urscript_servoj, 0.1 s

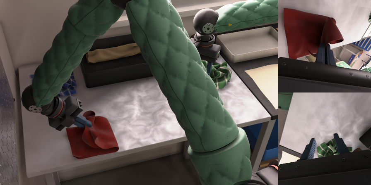R joints 117 8 -105 99 -65 77 -63, 651 204 143, 0 -1 -100, 55 84 0, 50. L joints 150 21 128 114 42 72 -73, 483 621 76, 14 -64 -75, 16 -74 66, 3. Torso joints 550. Camera -356 519 943, 75 -7 -66, -9 -100 0
servoj([2.0473, 0.1408, -1.8318, 1.7227, -1.1293, 1.3353, -1.0942]) # right
rq_move(140) # right
servoj([2.6192, 0.3665, 2.2365, 1.9864, 0.7306, 1.2485, -1.2787]) # left
rq_move(248) # left
set_torso([0.550])

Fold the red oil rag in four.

servoj([2.0470, 0.1432, -1.8319, 1.7238, -1.1293, 1.3350, -1.0953]) # right
servoj([2.6203, 0.4074, 2.2434, 1.9680, 0.7280, 1.2889, -1.2820]) # left
rq_move(250) # left
